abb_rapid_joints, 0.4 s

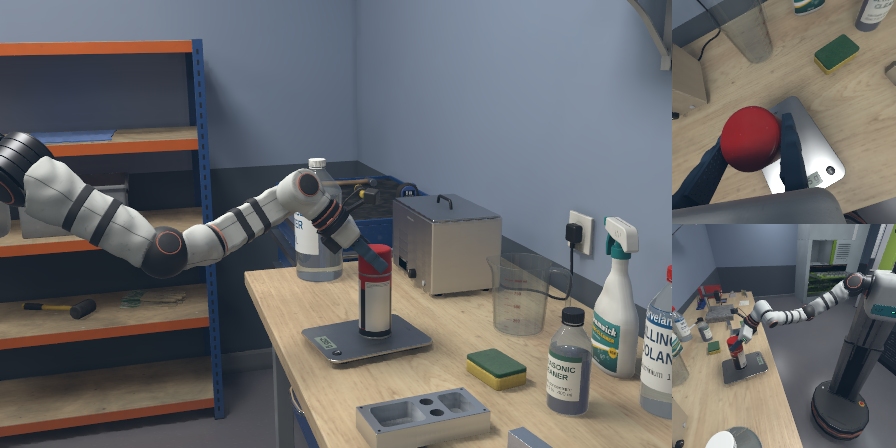R joints 31 45 69 10 -71 -140, 502 -604 171, 41 -57 -71, -81 -59 0, 64. Torso joints 871. Camera -663 -1186 577, 84 49 -24, 50 -87 -2
MoveAbsJ [31.5,44.7,69.3,10.3,-70.7,-140.1], vmax, fine, tool0;
g_MoveTo 64.0;
Set_torso [871.2];

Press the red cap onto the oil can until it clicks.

MoveAbsJ [31.2,44.8,69.5,10.6,-70.4,-139.8], vmax, fine, tool0;
g_MoveTo 77.8;
